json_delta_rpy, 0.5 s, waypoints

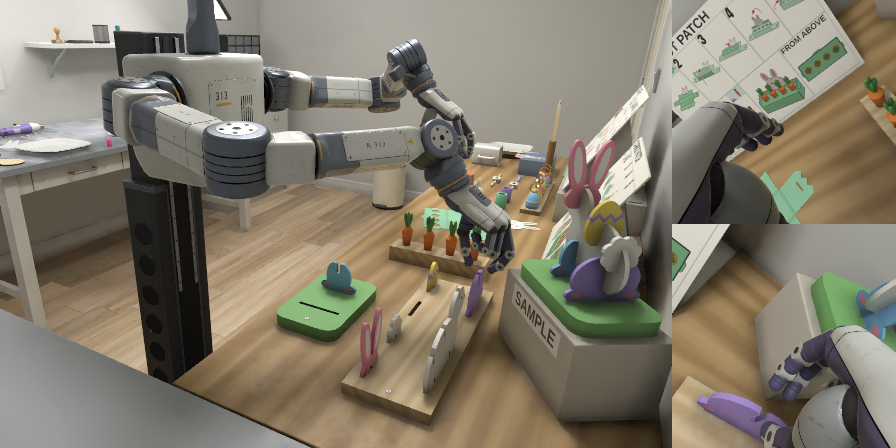R 712 -65 109, 1 0 -100, 100 0 1, 26, tips 15 27 124, 24 68 126, 7 67 125, -10 40 66, -21 39 59. L 536 229 229, 0 0 -100, -100 0 0, 96, tips 15 12 123, 21 -106 124, 4 -106 125, -13 -107 122, -28 -104 102. Camera 855 -882 471, -44 83 -36, 88 47 3

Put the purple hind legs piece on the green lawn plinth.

{"right": {"position": {"x": 0.0, "y": 0.1, "z": -32.0}, "rotation": {"roll": 0.0, "pitch": 0.0, "yaw": 0.1}, "grip": 0.11, "thumb": {"thumb_x": 0.1, "thumb_y": 7.9, "thumb_z": 0.1}, "index": {"index_x": 0.1, "index_y": -9.5, "index_z": 0.1}, "middle": {"middle_x": 0.0, "middle_y": -8.6, "middle_z": 0.1}, "ring": {"ring_x": -0.1, "ring_y": 0.2, "ring_z": -0.2}, "little": {"little_x": 0.7, "little_y": 0.1, "little_z": -0.5}}, "left": {"position": {"x": 0.0, "y": 0.6, "z": 0.0}}}
